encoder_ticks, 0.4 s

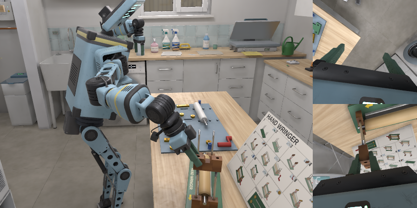R joints 113 125 -90 62 -78 62 149, 77 -901 217, 46 -35 -82, 60 80 0, 23. L joints 122 63 -79 117 -73 108 -122, 388 304 335, 0 1 -100, 0 100 1, 110. Torso joints 472. Base. Camera -334 -1443 689, 41 83 -38, 89 -45 -1
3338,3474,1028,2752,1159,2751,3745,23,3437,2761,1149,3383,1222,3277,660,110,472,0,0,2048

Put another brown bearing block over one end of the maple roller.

3346,3477,1006,2758,1159,2733,3751,0,3437,2761,1149,3383,1222,3277,660,110,472,0,0,2048
